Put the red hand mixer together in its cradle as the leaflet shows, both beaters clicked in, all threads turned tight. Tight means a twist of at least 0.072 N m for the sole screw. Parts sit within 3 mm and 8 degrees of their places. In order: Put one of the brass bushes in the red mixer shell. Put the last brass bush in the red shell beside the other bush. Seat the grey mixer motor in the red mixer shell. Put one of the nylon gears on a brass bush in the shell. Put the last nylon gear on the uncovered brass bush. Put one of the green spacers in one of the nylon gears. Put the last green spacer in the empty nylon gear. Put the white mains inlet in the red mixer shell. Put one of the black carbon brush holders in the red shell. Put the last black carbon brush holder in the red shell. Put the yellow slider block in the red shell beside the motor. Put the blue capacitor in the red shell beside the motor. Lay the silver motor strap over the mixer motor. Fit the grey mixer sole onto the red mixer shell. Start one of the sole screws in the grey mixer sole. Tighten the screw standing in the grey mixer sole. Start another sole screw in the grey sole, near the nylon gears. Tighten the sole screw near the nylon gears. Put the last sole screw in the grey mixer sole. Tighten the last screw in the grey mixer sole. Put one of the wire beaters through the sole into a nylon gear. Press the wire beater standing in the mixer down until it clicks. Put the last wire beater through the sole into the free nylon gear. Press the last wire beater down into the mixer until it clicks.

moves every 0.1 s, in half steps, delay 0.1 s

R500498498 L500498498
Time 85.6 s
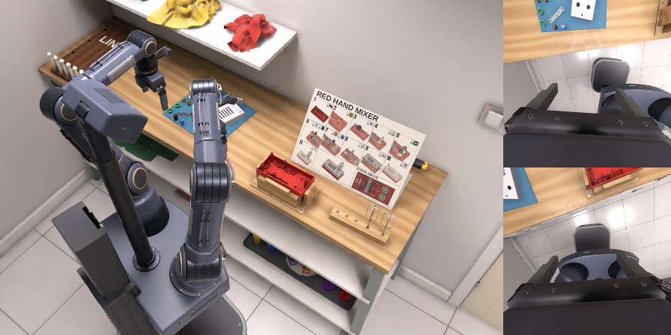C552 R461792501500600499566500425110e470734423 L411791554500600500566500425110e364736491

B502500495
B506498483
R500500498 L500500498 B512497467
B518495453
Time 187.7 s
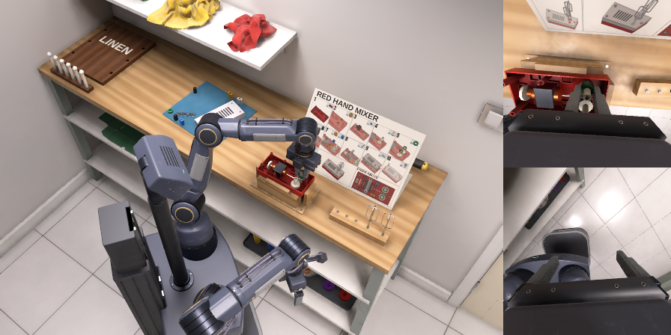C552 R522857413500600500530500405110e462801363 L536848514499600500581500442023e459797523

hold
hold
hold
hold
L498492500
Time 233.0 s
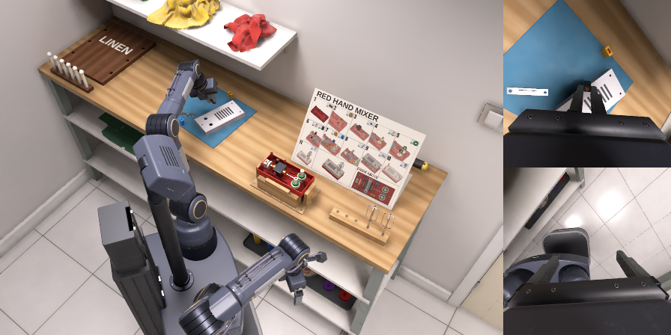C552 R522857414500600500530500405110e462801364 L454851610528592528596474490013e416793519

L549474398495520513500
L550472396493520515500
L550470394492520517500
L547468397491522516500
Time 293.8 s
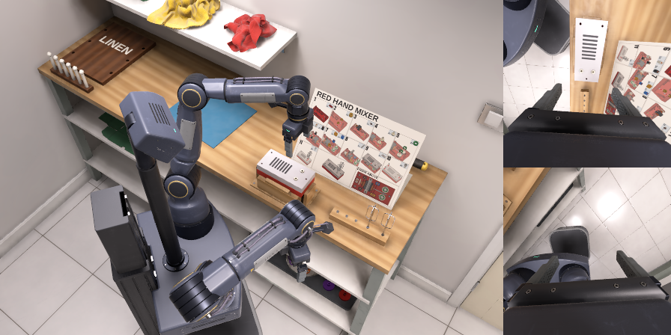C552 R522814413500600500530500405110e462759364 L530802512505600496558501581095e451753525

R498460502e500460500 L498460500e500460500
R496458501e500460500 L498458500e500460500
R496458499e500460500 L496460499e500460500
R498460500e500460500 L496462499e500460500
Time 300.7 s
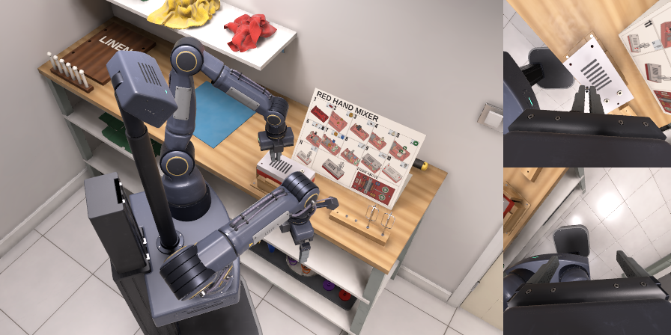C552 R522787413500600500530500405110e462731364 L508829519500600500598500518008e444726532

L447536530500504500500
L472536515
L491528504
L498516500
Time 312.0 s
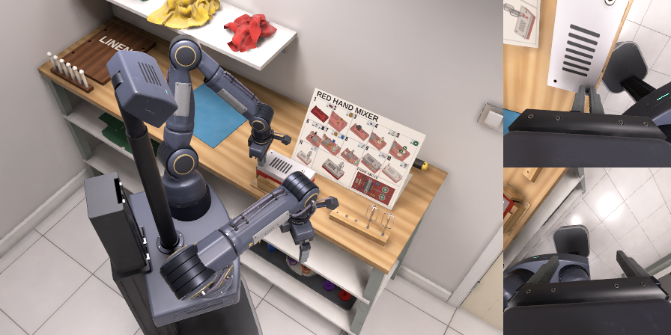C552 R522787413500600500530500405110e462731364 L501841523500600500450500413008e445730539

L498498500500540500500
L498498500500536500500
L498498500500536500500
L498498500500540500500
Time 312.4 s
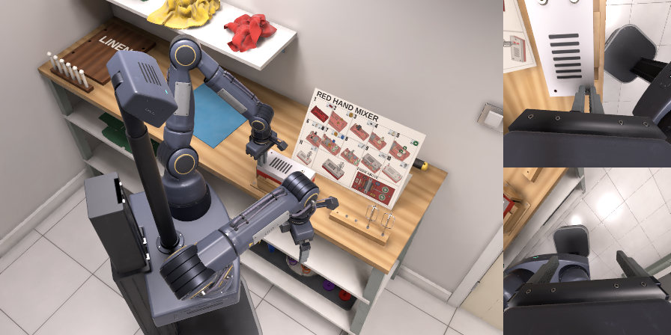C552 R522787414500600500530500405110e462731364 L501841523500600500427500432008e445730540

L498498500500566500500
L498498500500596500500
L498498500500606500500
L498498500500610500500
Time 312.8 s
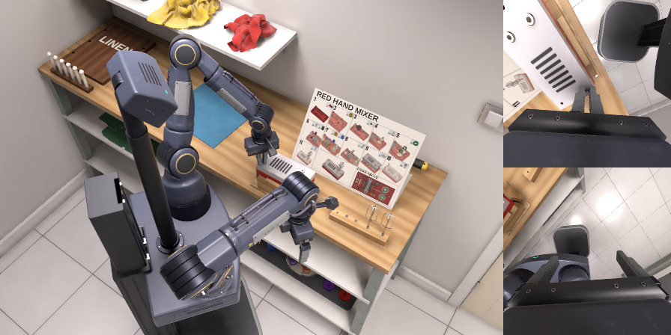C552 R522787414500600500530500405110e462731364 L501841523500600500401500489008e445731542

L498498500500610500500
L498498500500610500500
L498498500500610500500e496512520
L498498500500610500500
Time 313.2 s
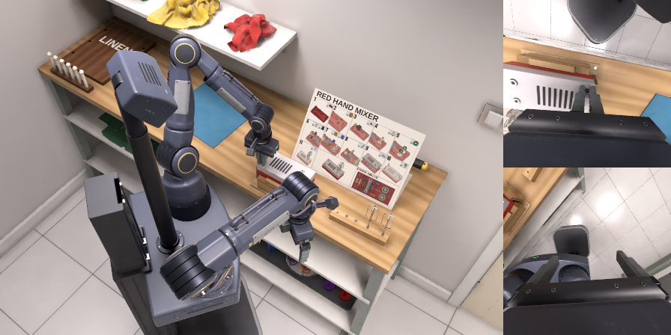C552 R522787413500600500530500405110e462731364 L501841523500600500426500567008e444733546

L498498500500610500500
L498498500500604500500
L498498500500564500500
hold
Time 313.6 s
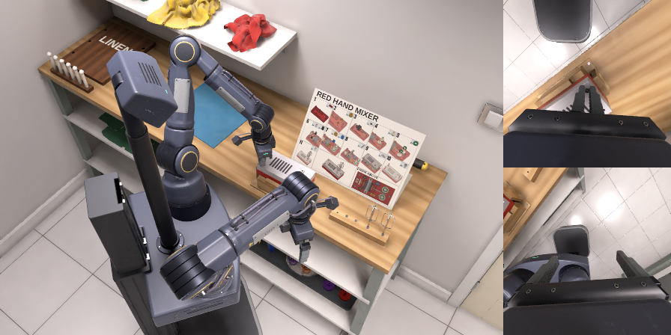C552 R522787414500600500530500405110e462731364 L501841523500600500485500599008e444735549

hold
L498498500500500500500
hold
L498498500500500500510
L498498500500500500506
hold
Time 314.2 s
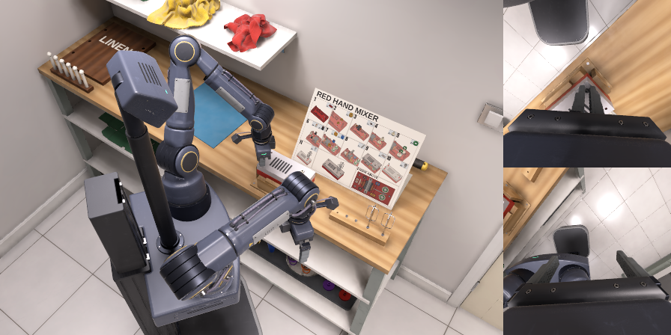C552 R522787413500600500530500405110e462731364 L501841523500600500486500599015e444735549

hold
L498498500
hold
hold
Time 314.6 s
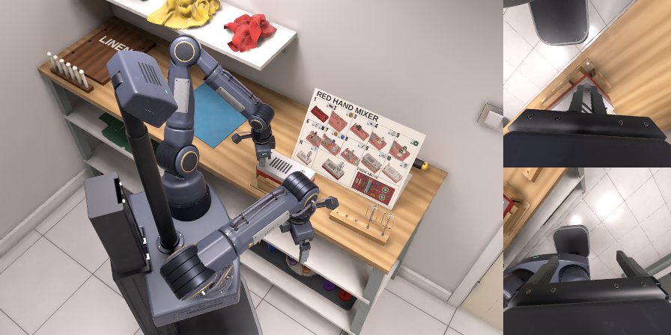C552 R522787414500600500530500405110e462731364 L501841523500600500486500599014e444735549

hold
L498498500500492500500
L498498500500454500500
L498500500500412500500
L498500500500392500500
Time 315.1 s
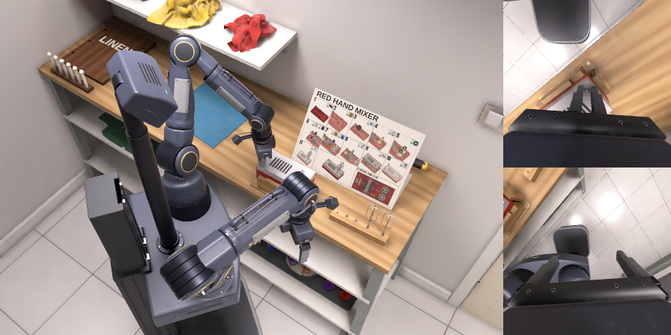C552 R522787414500600500530500405110e462731364 L501841523500600500463500593014e444734547

L498498500500390500500
L498498498500392500500
L498498500500390500500
L498498500500388500500
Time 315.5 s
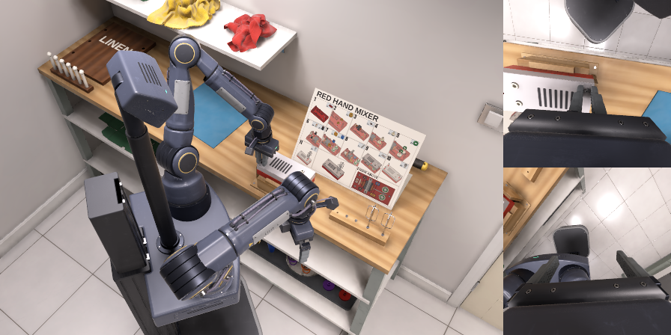C552 R522787413500600500530500405110e462731364 L501841523500600500406500535014e444732543

L498500500500390500500
L498500500500392500500
L498498500500390500500
L498498500500392500500
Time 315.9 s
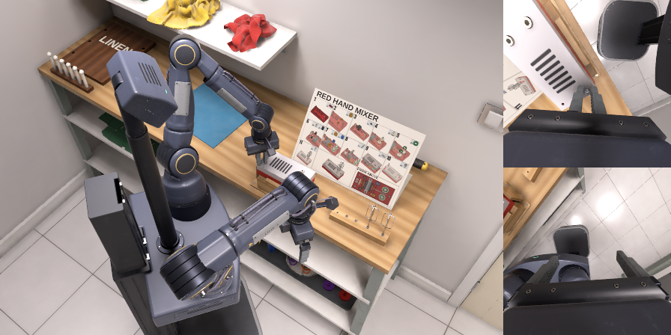C552 R522787413500600500530500405110e462731364 L501841523500600500411500455014e444730540

L498500500500388500500
L498500500500388500500e503498495
L498498500500390500500
L498498500500390500500
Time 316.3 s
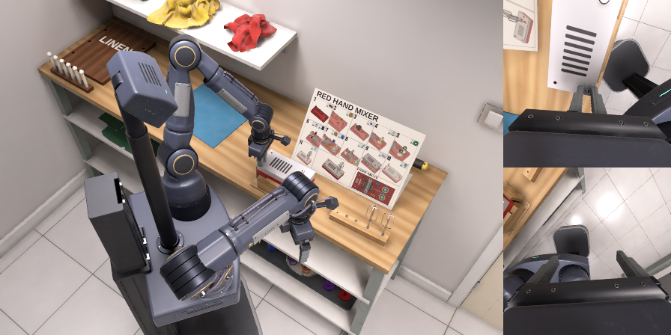C552 R522787413500600500530500405110e462731364 L501841523500600500474500403014e445729538

L498498500500388500500
L498500500500390500500
L498500500500388500500
L498500500500392500500
